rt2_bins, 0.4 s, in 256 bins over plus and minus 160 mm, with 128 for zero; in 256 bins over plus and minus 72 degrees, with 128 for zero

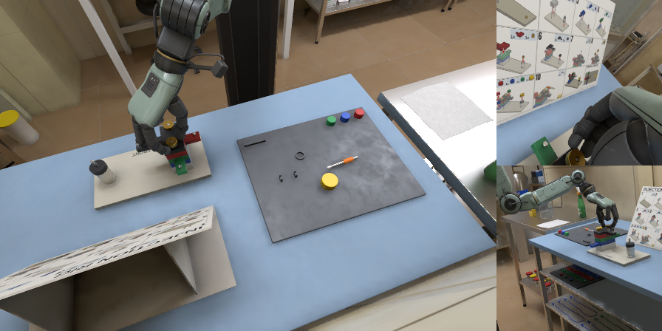R 617 -21 133, -1 0 -100, 82 -58 0, 28, tips 19 32 148, 31 80 150, 8 80 149, -13 49 78. Base. Camera 936 246 600, -51 -14 -85, -20 98 -4

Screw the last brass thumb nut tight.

0 128 128 128 128 128 176 193 128 128 128 128 128 128 128 128 128 128 128 130 128 128 128
